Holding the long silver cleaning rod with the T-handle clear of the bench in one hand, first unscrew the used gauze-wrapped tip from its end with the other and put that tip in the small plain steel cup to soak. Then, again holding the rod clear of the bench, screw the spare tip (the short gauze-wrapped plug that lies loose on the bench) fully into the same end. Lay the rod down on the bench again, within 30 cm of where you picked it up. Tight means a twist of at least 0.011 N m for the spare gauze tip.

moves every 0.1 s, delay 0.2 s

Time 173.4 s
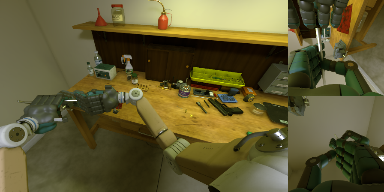C540 R425602361400500494506498400000t500487680i543511683m514511683r486511683l457511683e536618297 L395611356495545589502589455000t500471648i543452685m514452685r486452685l457452685e422623229

Rt500502499i500499500m500499500r500499500l500499500
Ri500503499m500503499r500503499l500503499
R501498499t500501500i500501500m500501500r500501500l500501500
R501498498t500499500
R501498497t500497500i500500501m500500501r500500501l500500501
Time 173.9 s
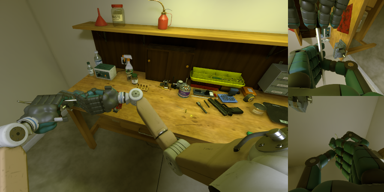C540 R425602361400500495505507400000t500484681i543510684m514510684r486510684l457510684e536619296 L395611356495545589503589455000t500471648i543452685m514452685r486452685l457452685e422623229

R501498497496500500500t500496500i500501500m500501500r500501500l500501500
R501499497477500499500t500496501i500502500m500502500r500502500l500502500
R501500498458499497500t500494500i500507499m500508499r500508499l500507499
R501500498450499497500t500491500i500511500m500509499r500509499l500511500
R501500498448500496500t500494499i500509499m500511499r500510499l500509499
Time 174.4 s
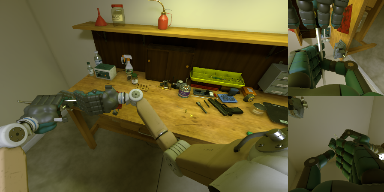C540 R425602360400500495505482402004t500481681i543511684m514511684r486511684l457511684e536619296 L395611356495545589503589455000t500471648i543452685m514452685r486452685l457452685e422623229

R501500498447500496500m500506500r500506500
R501499497448500497500
R501499497448500497500
R501498497448500496500t500501500
R501498497449500496500
